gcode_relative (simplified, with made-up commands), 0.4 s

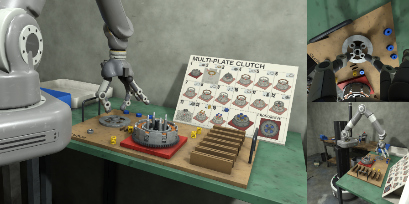R 501 271 76, 1 0 -100, 100 -7 1, 39, tips 0 -32 176, 30 125 157, 0 30 178, -30 122 159. Camera -69 -545 360, 66 71 -25, 74 -66 7

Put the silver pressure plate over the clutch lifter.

G91 G1 X-0.3 Y-0.9 Z-27.4 A0.0 B0.7 C-0.4 S38.6
